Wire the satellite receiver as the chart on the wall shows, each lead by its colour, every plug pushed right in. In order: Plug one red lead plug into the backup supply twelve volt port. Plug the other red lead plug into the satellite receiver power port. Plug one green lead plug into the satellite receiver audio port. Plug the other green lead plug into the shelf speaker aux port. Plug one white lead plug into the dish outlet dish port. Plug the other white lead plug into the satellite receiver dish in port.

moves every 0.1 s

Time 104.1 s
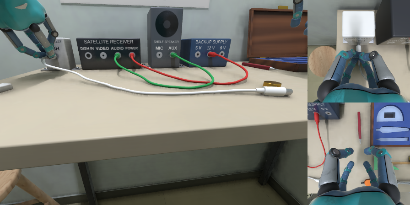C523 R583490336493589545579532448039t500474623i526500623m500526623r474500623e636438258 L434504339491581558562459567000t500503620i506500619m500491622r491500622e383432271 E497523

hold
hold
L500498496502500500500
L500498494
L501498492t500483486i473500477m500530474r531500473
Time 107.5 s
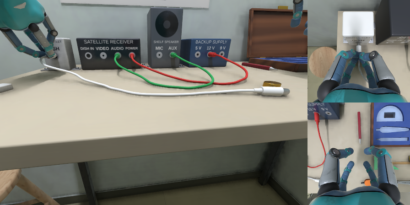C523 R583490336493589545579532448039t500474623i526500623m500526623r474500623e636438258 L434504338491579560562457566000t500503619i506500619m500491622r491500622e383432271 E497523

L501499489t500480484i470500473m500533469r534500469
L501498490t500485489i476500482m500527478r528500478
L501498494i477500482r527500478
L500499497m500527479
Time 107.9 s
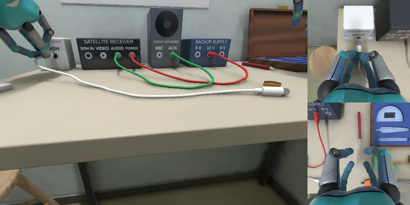C523 R583490336493589545579532448039t500474623i526500623m500526623r474500623e636438258 L435504335491579561562457565000t500504620i506500620m500491622r491500622e382432270 E497523

Lt500485489
hold
hold
L500500501
L500501502
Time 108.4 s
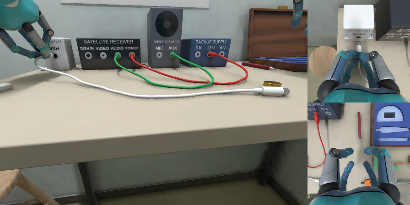C523 R583490336493589545579532448039t500474623i526500623m500526623r474500623e636438258 L435504335491579561562457565000t500504620i506500620m500491622r490500622e382432270 E497523

L500501502500499500500
L499500503
L499499504
L499498504
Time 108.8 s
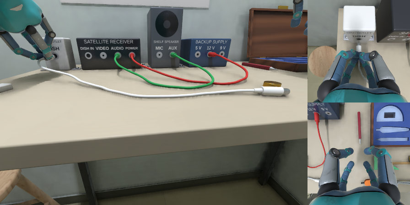C523 R583490336493589545579532448039t500474623i526500623m500526623r474500623e636438258 L434505337490579560561457566000t500504620i506500620m500491622r490500622e382433271 E497523

L500498504
L500498505
L499498505
L499498505
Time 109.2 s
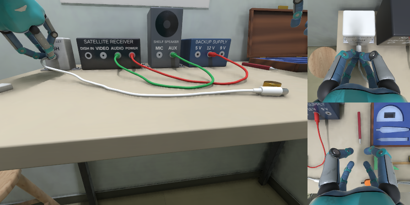C523 R583490336493589545579532448039t500474623i526500623m500526623r474500623e636438258 L434505339490579560561457566000t500504620i506500620m500491622r490500622e383433271 E497523

L499498505t500484488i475500480m500529477r529500476
L498498506501500500500t500482485i472500476m500532472r532500472
L498498507t500479483i469500472m500534468r535500468
L498498508t500478481i468500469m500535465r536500465e504498502
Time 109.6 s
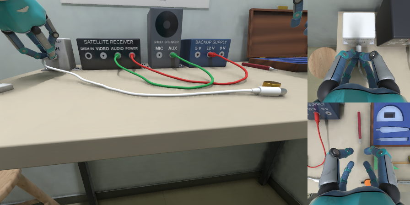C523 R583490336493589546579532448039t500474623i526500623m500526623r474500623e636438258 L434505340491579560562457566000t500504620i506500620m500491622r490500622e383434272 E497523

L498498510502500501500
L497497511
L497498510502500500500
L497497512
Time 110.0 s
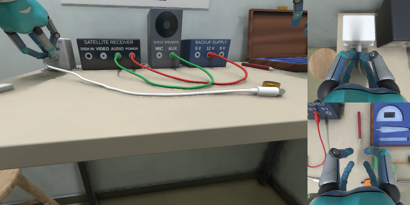C523 R583490335493589546579532449039t500474623i526500623m500526623r474500623e636439259 L434505341491579560562457566000t500503620i506500619m500491622r490500622e383433273 E497523

L497497514
L499499501
L499499501502499500500
hold
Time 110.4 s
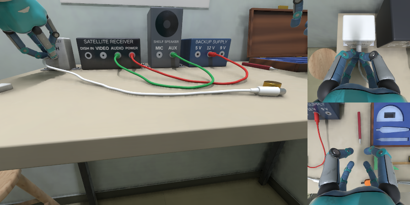C523 R583490336493589545579532448039t500474623i526500623m500526623r474500623e636438258 L434505341491579561562457566000t500503619i505500619m500491622r491500622e383433272 E497523

hold
hold
hold
L499497501502500501500t500482485i472500475m500532471r533500470
L499497500t500497495i488500491m500516487r516500487
